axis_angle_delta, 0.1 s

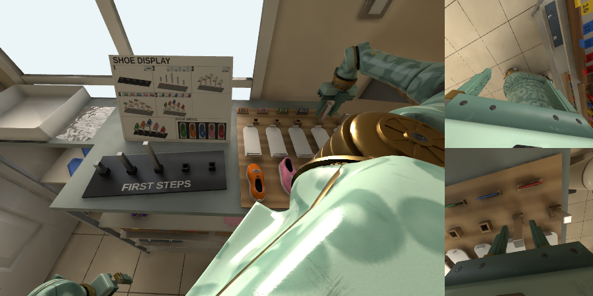R 182 -742 888, 1 0 -100, -78 -63 0, 44. L 376 166 661, 0 0 -100, 0 -100 0, 110. Base. Head -50 49. Camera 145 -60 1301, 42 -50 -76, -76 -65 0

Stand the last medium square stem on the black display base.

right position: 0.0 0.0 -0.6; rotation: -0.86 -0.47 -0.17 0.1
left position: 0.0 0.0 0.0
base: 0.0 0.0 0.0
